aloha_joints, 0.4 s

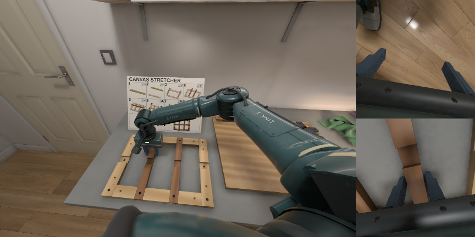R joints 84 15 -105 81 -94 73 -88, 483 -34 844, 1 0 -100, 42 91 0, 37. L joints -14 31 -56 40 -145 7 -153, 21 369 402, 1 -1 -100, -1 100 -1, 110. Torso joints 404. Base. Head -20 39. Camera 110 -29 1343, 73 -27 -63, -34 -94 0
[-0.250, 0.532, -0.970, 0.692, -2.534, 0.127, -2.674, 1.00, 1.467, 0.261, -1.835, 1.414, -1.635, 1.266, -1.531, 0.33, 0.404, 0.000, 0.000, 0.000, -0.350, 0.685]

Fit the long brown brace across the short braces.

[-0.249, 0.532, -0.970, 0.692, -2.534, 0.126, -2.674, 1.00, 1.489, 0.269, -1.823, 1.432, -1.621, 1.286, -1.526, 0.37, 0.405, 0.000, 0.000, 0.000, -0.347, 0.686]
